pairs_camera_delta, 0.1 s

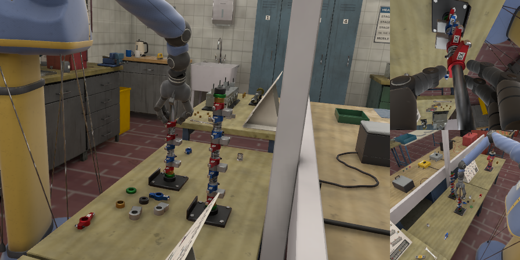R -84 -46 1347, -11 72 69, -97 -23 8, 30, tips 0 -27 177, 15 30 178, -15 21 176. Base. Camera 602, 6 -96 -28

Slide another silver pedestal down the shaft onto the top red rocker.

position x=+0 y=+0 z=+0 grip=+16 thumb thumb_x=+0 thumb_y=-8 thumb_z=+0 index index_x=+0 index_y=+4 index_z=+0 middle middle_x=+0 middle_y=+10 middle_z=+2 | base forward=+0 left=+0 turn_left=+0.0
